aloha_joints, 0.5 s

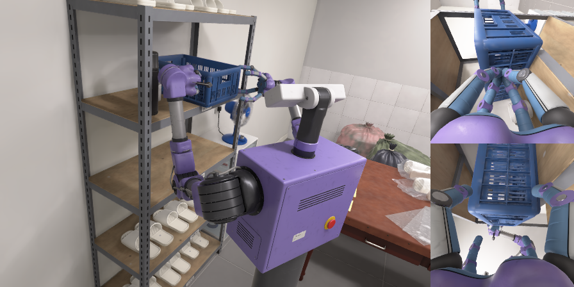R joints 64 31 59 -106 106 -45, 753 -319 1422, 34 94 4, -63 26 -73, 165, tips 0 -92 179, 92 0 179, 0 92 179, -92 0 179. L joints 57 -12 109 72 -119 72, 678 18 1453, 68 -69 -25, -62 -38 -69, 3, tips 0 11 180, 11 0 181, 0 -11 181, -11 0 181. Camera -463 641 1764, 75 -51 -42, -52 -85 10
[0.988, -0.207, 1.902, 1.257, -2.071, 1.254, 0.01, 0.000, 0.011, 0.180, 0.011, 0.000, 0.181, 0.000, -0.011, 0.181, -0.011, 0.000, 0.181, 1.115, 0.543, 1.038, -1.856, 1.857, -0.790, 0.84, 0.000, -0.092, 0.179, 0.092, 0.000, 0.179, 0.000, 0.092, 0.179, -0.092, 0.000, 0.179]

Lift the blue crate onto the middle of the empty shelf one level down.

[1.002, -0.212, 1.807, 1.192, -1.966, 1.156, 0.00, 0.000, 0.005, 0.177, 0.002, 0.000, 0.176, -0.001, -0.002, 0.176, -0.002, 0.000, 0.176, 1.177, 0.467, 0.947, -1.930, 1.838, -0.821, 0.78, 0.000, -0.087, 0.179, 0.087, 0.000, 0.179, 0.000, 0.087, 0.179, -0.087, 0.000, 0.179]
